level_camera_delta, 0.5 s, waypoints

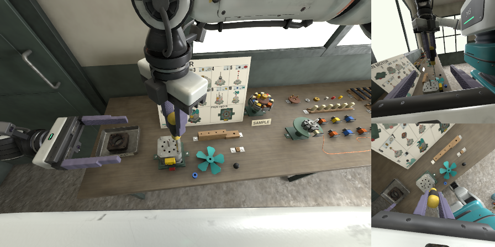R -27 291 202, -1 100 -1, 73 0 -68, 29. L -182 315 181, 99 6 11, 11 0 -99, 113. Base. Head -1 54. Camera 1353, 0 81 59, 100 0 0

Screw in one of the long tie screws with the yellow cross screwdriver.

R499501499500365500472 L500500500 B500500500
